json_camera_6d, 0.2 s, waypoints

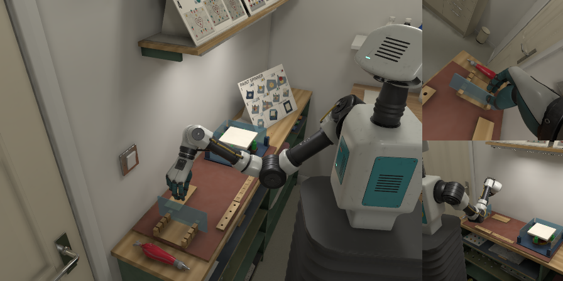R -103 199 1211, -2 88 48, -45 42 -79, 10, tips 15 34 124, 24 59 126, 7 60 126, -10 40 66, -21 39 60. Base. Camera 970, -1 -84 -54
{"arm": {"position": [-0.103, 0.199, 1.211], "rotation": [0.892, 0.230, -0.389, -0.452, 0.420, -0.787], "gripper": 0.010, "thumb": [0.015, 0.034, 0.124], "index": [0.024, 0.059, 0.126], "middle": [0.007, 0.060, 0.126], "ring": [-0.010, 0.040, 0.066], "little": [-0.021, 0.039, 0.060]}, "base": [0.000, 0.000, 0.000]}

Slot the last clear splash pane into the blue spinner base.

{"arm": {"position": [-0.108, 0.203, 1.204], "rotation": [0.892, 0.235, -0.386, -0.452, 0.421, -0.787], "gripper": 0.010, "thumb": [0.015, 0.034, 0.124], "index": [0.023, 0.060, 0.126], "middle": [0.007, 0.060, 0.126], "ring": [-0.010, 0.040, 0.065], "little": [-0.021, 0.039, 0.059]}, "base": [0.000, 0.000, 0.000]}
